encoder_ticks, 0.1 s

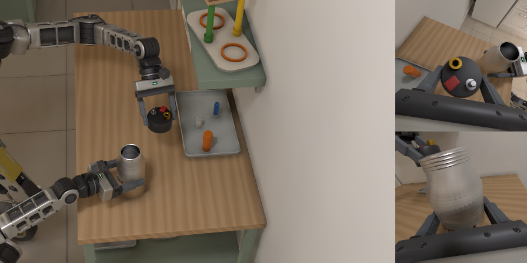R joints 38 19 -56 92 -147 20 8, 544 81 78, 62 77 -17, 78 -63 0, 81. L joints 67 51 -49 89 -91 73 -21, 571 221 180, 42 -52 -75, -78 -63 -1, 75. Torso joints 326. Camera 998 -906 1475, -18 64 -74, 94 34 7
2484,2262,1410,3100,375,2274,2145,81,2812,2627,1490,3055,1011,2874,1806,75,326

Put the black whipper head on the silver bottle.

2484,2262,1410,3101,375,2274,2145,71,2838,2584,1492,3009,1063,2926,1705,65,326
